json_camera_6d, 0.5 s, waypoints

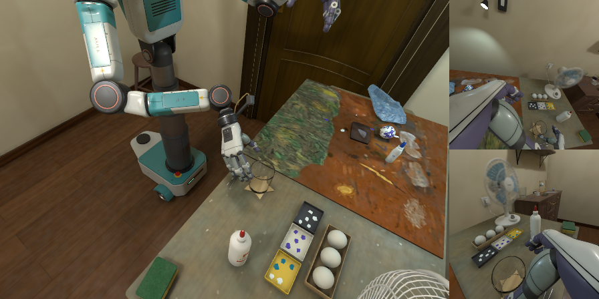R 87 40 696, 62 64 45, -27 72 -64, 93, tips 15 -10 122, 21 104 119, 3 105 123, -13 105 120, -29 101 99. L 223 -356 583, -52 85 6, -85 -52 8, 93, tips 15 10 122, 21 -103 119, 4 -105 123, -13 -106 119, -28 -102 98. Camera 603, 3 -67 -74
{"right": {"position": [0.087, 0.040, 0.696], "rotation": [0.738, -0.273, -0.617, -0.273, 0.715, -0.643], "gripper": 0.093, "thumb": [0.015, -0.010, 0.122], "index": [0.021, 0.104, 0.119], "middle": [0.003, 0.105, 0.123], "ring": [-0.013, 0.105, 0.120], "little": [-0.029, 0.101, 0.099]}, "left": {"position": [0.223, -0.356, 0.583], "rotation": [-0.101, 0.007, -0.995, -0.848, -0.524, 0.082], "gripper": 0.093, "thumb": [0.015, 0.010, 0.122], "index": [0.021, -0.103, 0.119], "middle": [0.004, -0.105, 0.123], "ring": [-0.013, -0.106, 0.119], "little": [-0.028, -0.102, 0.098]}}

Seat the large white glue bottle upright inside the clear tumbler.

{"right": {"position": [-0.005, 0.109, 0.551], "rotation": [0.631, -0.194, -0.751, -0.509, 0.627, -0.589], "gripper": 0.093, "thumb": [0.015, -0.009, 0.122], "index": [0.021, 0.104, 0.118], "middle": [0.004, 0.105, 0.122], "ring": [-0.012, 0.105, 0.120], "little": [-0.029, 0.101, 0.099]}, "left": {"position": [0.223, -0.356, 0.583], "rotation": [-0.101, 0.006, -0.995, -0.848, -0.523, 0.083], "gripper": 0.093, "thumb": [0.015, 0.010, 0.122], "index": [0.021, -0.103, 0.119], "middle": [0.004, -0.105, 0.123], "ring": [-0.013, -0.106, 0.119], "little": [-0.028, -0.102, 0.098]}}
